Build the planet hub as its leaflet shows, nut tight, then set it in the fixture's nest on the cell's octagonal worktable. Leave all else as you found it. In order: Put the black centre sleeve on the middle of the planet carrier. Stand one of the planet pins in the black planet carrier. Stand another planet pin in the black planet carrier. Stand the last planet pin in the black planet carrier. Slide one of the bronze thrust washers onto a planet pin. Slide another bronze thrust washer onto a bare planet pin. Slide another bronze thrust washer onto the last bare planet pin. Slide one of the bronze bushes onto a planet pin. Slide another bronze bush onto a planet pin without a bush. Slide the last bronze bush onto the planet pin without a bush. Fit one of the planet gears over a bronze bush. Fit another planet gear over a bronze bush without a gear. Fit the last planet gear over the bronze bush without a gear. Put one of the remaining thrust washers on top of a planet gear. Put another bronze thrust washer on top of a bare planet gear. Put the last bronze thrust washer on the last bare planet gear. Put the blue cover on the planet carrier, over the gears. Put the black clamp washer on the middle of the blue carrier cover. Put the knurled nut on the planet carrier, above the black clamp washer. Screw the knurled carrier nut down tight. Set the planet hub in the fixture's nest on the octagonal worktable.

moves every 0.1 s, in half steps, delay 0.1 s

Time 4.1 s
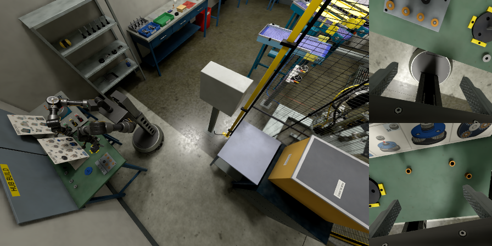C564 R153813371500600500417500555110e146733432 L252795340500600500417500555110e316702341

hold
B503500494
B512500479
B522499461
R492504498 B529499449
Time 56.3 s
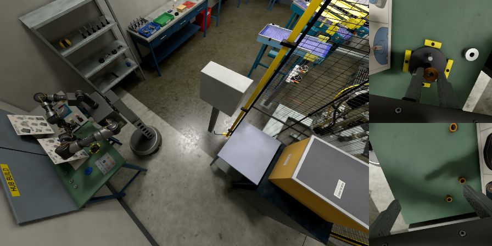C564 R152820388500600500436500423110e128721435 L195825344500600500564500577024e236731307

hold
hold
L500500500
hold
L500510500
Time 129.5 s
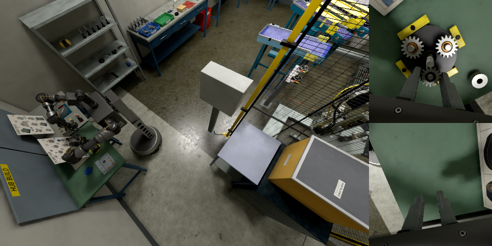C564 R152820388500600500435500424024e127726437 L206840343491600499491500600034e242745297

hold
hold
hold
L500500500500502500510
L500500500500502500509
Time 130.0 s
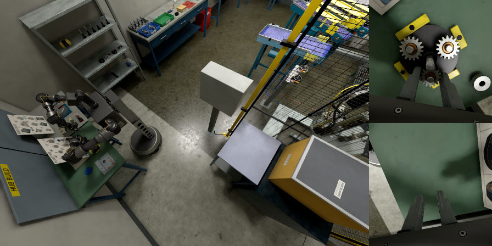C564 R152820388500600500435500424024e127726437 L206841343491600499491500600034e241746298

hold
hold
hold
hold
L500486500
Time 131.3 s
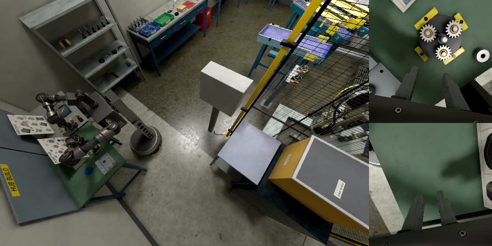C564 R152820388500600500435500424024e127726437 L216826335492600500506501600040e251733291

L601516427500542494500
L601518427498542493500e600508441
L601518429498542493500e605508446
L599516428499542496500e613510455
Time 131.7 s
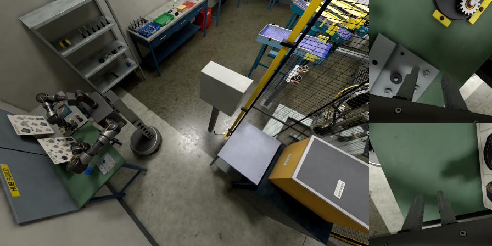C564 R152820388500600500435500424024e127726437 L236829321496600501534501594040e269735278

L596518430499542496500e618512458
L589520436499540496500
L574522447497534495500
L555524463499524496500
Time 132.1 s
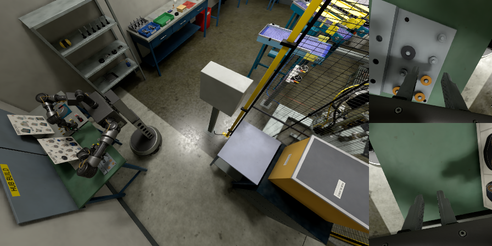C564 R152820388500600500435500424024e127726437 L254833308499600501558500581040e291737270

L533524477499512498500
L516518487
L505510495
hold
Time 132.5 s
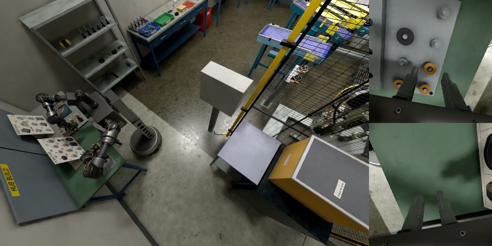C564 R152820388500600500435500424024e127726437 L260837304500600501564500576040e301741268

hold
hold
hold
L500514500
L500528500
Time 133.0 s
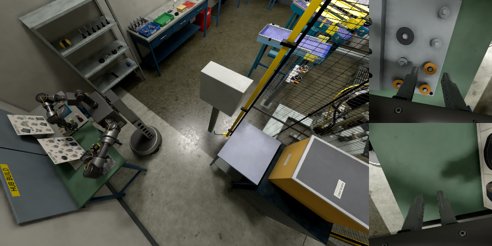C564 R152820388500600500435500424024e127726437 L260837304500600500564500577040e301741268

L500532500
L498524500
L498514500
hold
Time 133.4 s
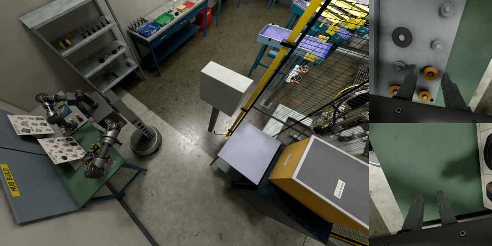C564 R152820388500600500435500424024e127726437 L260843304500600500564500577040e300746268

hold
L502498500500500500473
hold
L500500500
hold
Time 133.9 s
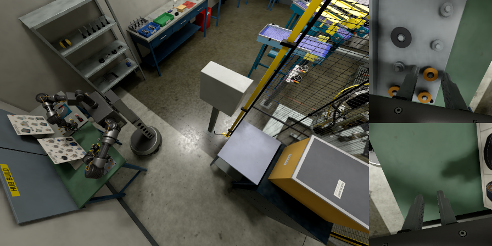C564 R152820388500600500435500424024e127726437 L260843304500600500564500577034e300746268

hold
hold
L500500500
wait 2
L498478501
L490456508
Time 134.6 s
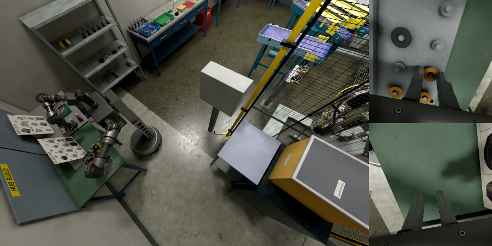C564 R152820388500600500435500424024e127726437 L260843304500600500564500577024e300746268

L461444523
L433448543e414452521
L409462555e384460532
L402476561
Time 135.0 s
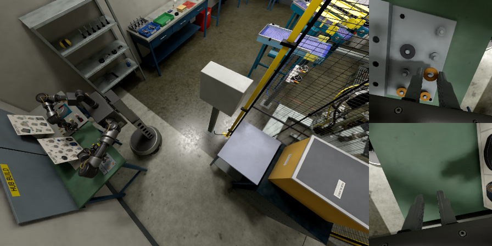C564 R153820388500600500435500424024e127726437 L251833309500600500564500577024e292739270

L399486563
L401488563
L402488561
L401486563e405488558
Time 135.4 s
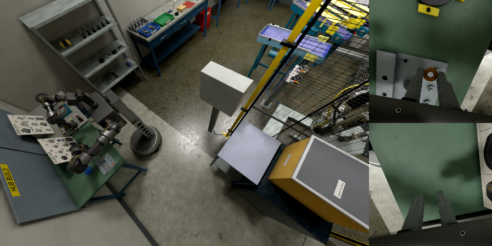C564 R152820388500600500435500424024e127726437 L232830321501600500564499577024e269736278

L399486563e409488563
L399486563e415490567
L399488563e418496572
L404488562e426496572
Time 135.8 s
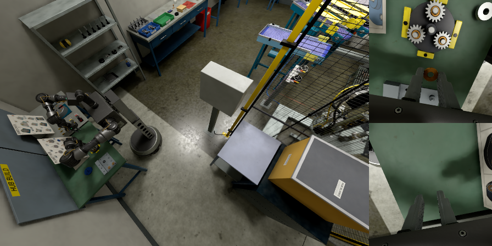C564 R152820388500600500435500424024e127726437 L212827333501600500564499577024e251734290

L414488554
L426490545
L446492534
L465496522
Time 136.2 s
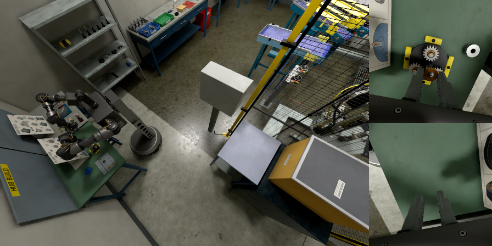C564 R152820388500600500435500424024e127726437 L196825343501600500564499577024e238733303

L485498509
hold
hold
hold
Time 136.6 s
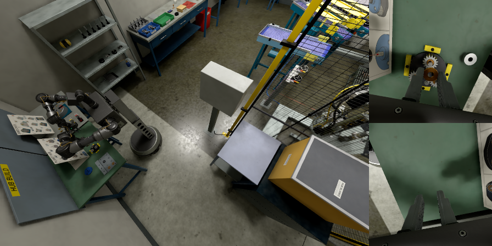C564 R152820388500600500435500424024e127726437 L193825345500600500564500577024e235733307

hold
L500518500
L500536500
L500548498
L500546498
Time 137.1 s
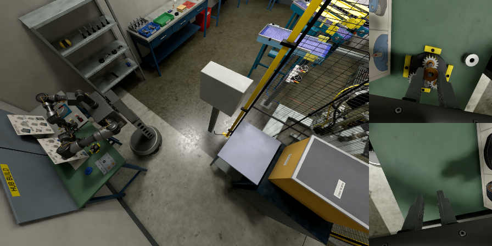C564 R152820388500600500435500424024e127726437 L193828345500600500564499577024e235736307

L500538500
L500526500
L500516500
L502512500
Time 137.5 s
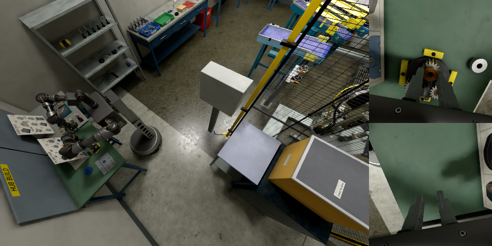C564 R152820388500600500435500424024e127726437 L193836345500600500564499577024e234741307

L502512500
L500514500
L500510500
hold
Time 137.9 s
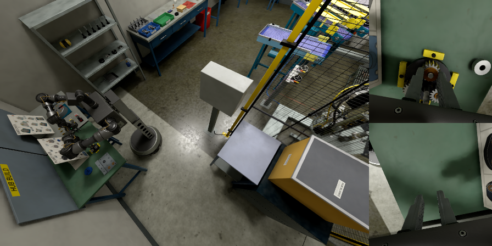C564 R152820388500600500435500424024e127726437 L193838345500600500564500577024e233743308

hold
L500500500500500500510
hold
hold
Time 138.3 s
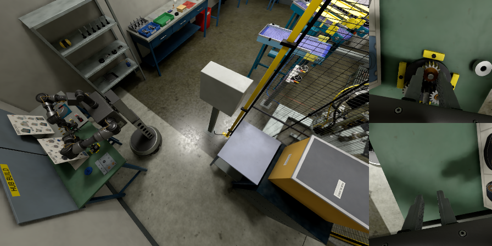C564 R152820388500600500435500424024e127726437 L193839345500600500564500577024e233744308

hold
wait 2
L500488500
L500464500e504464499
L511440490e516448487
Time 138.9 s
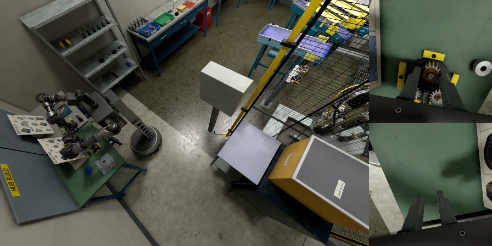C564 R152820388500600500435500424024e127726437 L193838345500600500564500577034e233743308

L531430475500506500500
L556444452500512500506
L578474431500518500500
L591500418500520500500
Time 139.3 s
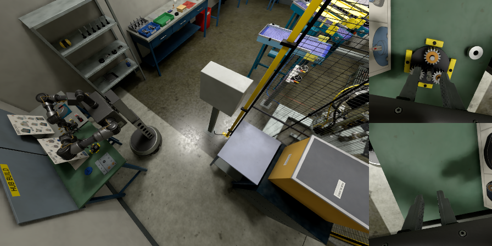C564 R152820388500600500435500424024e127726437 L198827341500600500567500574034e239734302

L596512415500520498500
L594512417500520498500e591496426
L596512417500522500500e595498434
L593510419500522500500e600496439
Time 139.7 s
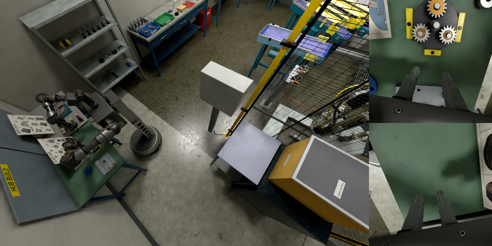C564 R152820388500600500435500424024e127726437 L216828325500600500576500564040e256733287

L595512419500520500500
L594512417500520498500
L596512417500520500500
L596512417498520500500
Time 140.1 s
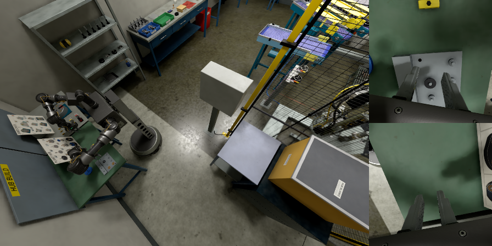C564 R152820388500600500435500424024e127726437 L234830309499600501585500553040e277733275

L596512417498520500500e621506471
L588516421499520498500e608508480
L578520429500520498500e600512487
L559524447500514500500e572518494
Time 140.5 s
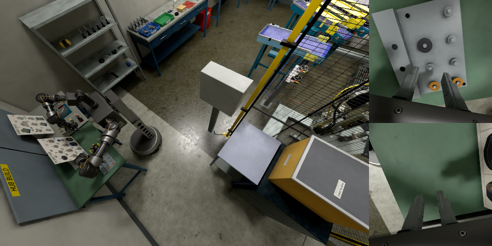C564 R152820388500600500435500424024e127726437 L252832293500600500591500541040e300735269

L537526468500508500500
L516518486
L505510495
hold
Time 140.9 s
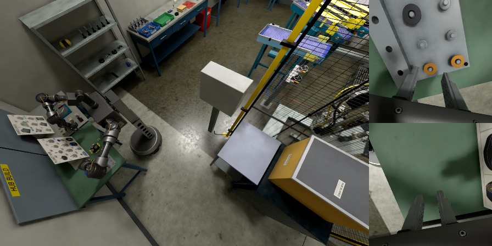C564 R152820388500600500435500424024e127726437 L261837285500600501594500534040e311738268

hold
hold
L500514500
L500528500
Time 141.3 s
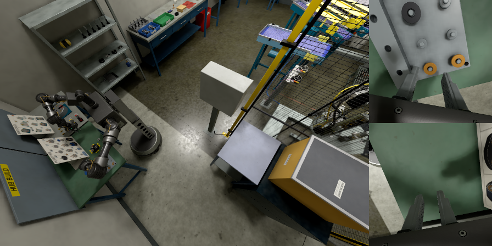C564 R152820388500600500435500424024e127726437 L261837285500600500594500534040e311738268

L500532500
L498524500
hold
L500504502
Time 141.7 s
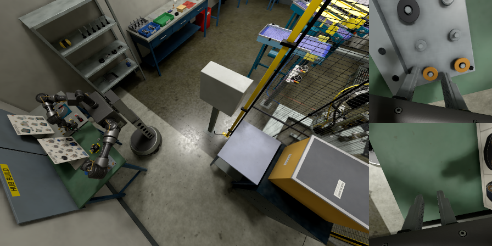C564 R152820388500600500435500424024e127726437 L261843285500600501594500534040e310742267

hold
L500500500500500500473
hold
hold
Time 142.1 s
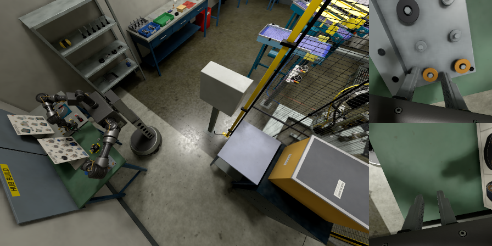C564 R152820388500600500435500424024e127726437 L260843285500600500594500534039e309742267

hold
hold
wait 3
L497478503
L489456510
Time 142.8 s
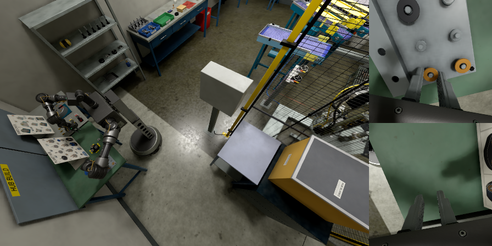C564 R152820388500600500435500424024e127726437 L260843285500600500594500534025e310742267

L464442528
L438448548e427460510
L416462563e397468515
L406478569e385478522
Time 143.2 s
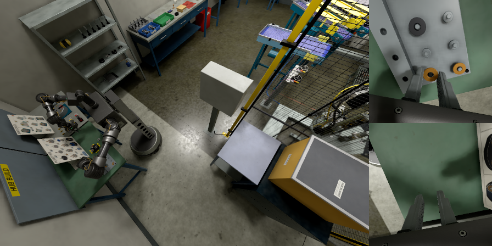C564 R153820388500600500435500424024e127726437 L255834290500600500594500534025e304736268

L403486572
L405488571
L407486571
L407486571
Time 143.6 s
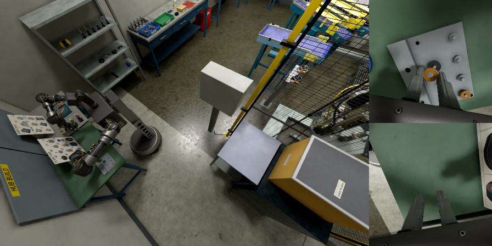C564 R152820388500600500435500424024e127726437 L236830303500600500594499534025e281733273

L407486573e397488554
L405488573
L405488571
L408488569
